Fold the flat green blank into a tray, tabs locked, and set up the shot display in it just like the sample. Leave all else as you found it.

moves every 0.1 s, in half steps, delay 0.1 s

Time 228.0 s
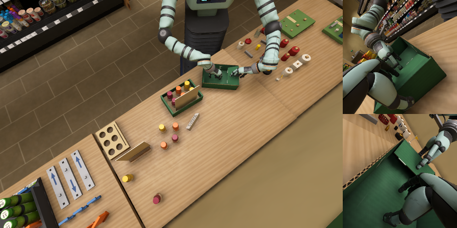C571 R564736394500600500597500476034t513508604i513573606m505537562e482685439 L598727389486599502599514491032t512487604i511421605m505464562e649694451

Li502516500
Rt501498501 Li502515499
Li501514499
Li501513499
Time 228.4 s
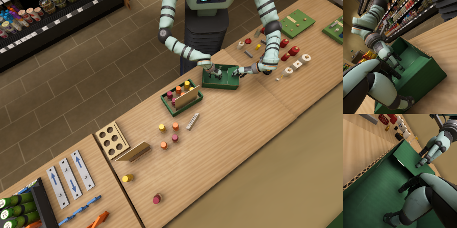C571 R564736394501600500597500476034t513508604i513573605m505537562e482685439 L597727389486599502599514491027t512487604i513430605m505464562e649694451

Rt501498500 Li501513499
Rt501497500
hold
Li501511499
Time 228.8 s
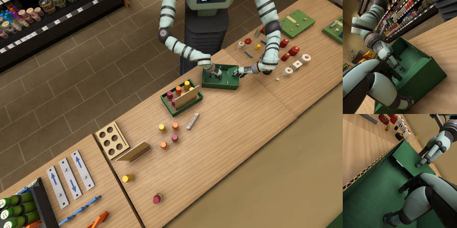C571 R564736394500600500597500476034t513508605i512572605m505537562e482685439 L597727389486599502599514491025t512487604i513434605m505464562e649694451

Rt501497500 Lt501499500i501507499
L503500500500500489500t500496500i500502500
L501496499497500475500i500501500
Rt501497500i500502500 L500496497496500467500t500496500i500501500
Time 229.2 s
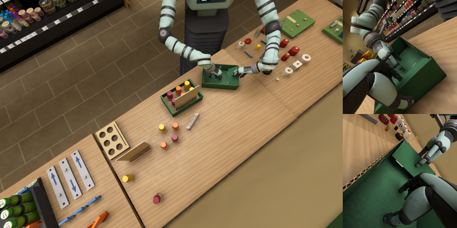C571 R564736394500600500597500476035t513507605i512572605m505537562e482685439 L597727389489599502599511491024t513486604i513434605m505464562e649693451

L499498499497500463500t500496500i500501500
Rt501497500 L499500499497500463500t500496500i500500499
Rt501497500i501503500 L499500499497500466500t500496500i500500499
L499502499497500472500t500497500i500501500
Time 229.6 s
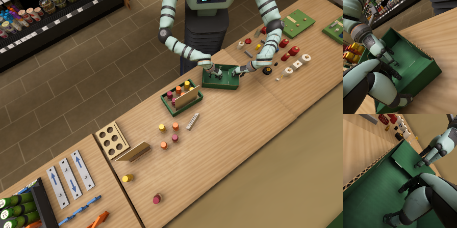C571 R564736394500600500597500476035t513507604i512572605m505537562e482685439 L598726389515599499598485491021t513481604i513432605m505464562e648688447

L501502499499500476500t500497500i500501501
L501502499500500483500t500497500
L501502499499500490500t500497500
L503504500t500497500i500501500
